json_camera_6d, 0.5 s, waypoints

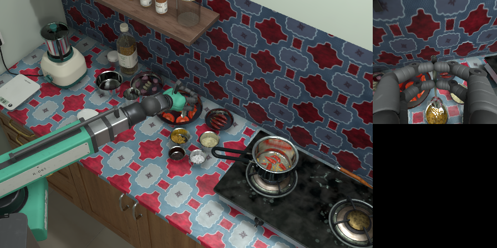R 17 -112 1937, 59 -20 78, 72 56 -41, 0, tips 18 -8 129, 18 6 129, -18 9 130, -18 -8 131. Camera 2481, 0 -63 -78
{"arm": {"position": [0.017, -0.112, 1.937], "rotation": [0.354, -0.807, -0.472, 0.724, 0.556, -0.408], "gripper": 0.000, "thumb": [0.018, -0.008, 0.129], "index": [0.018, 0.006, 0.129], "middle": [-0.018, 0.009, 0.130], "ring": [-0.018, -0.008, 0.131]}}

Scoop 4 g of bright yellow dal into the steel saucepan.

{"arm": {"position": [0.017, -0.078, 1.979], "rotation": [0.343, -0.804, -0.486, 0.725, 0.556, -0.407], "gripper": 0.000, "thumb": [0.018, -0.008, 0.129], "index": [0.018, 0.005, 0.128], "middle": [-0.018, 0.005, 0.128], "ring": [-0.018, -0.003, 0.128]}}
